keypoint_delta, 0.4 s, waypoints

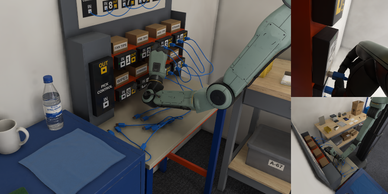R 76 448 1274, 25 -8 96, -1 -100 -8, 2, tips 22 41 128, 25 68 131, 8 55 75, -14 52 67. Base. Camera 714, 1 48 88, 100 -2 0

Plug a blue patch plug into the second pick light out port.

R507500495501496500501505501t504516493i503484490m500500500r500500500 B500500500
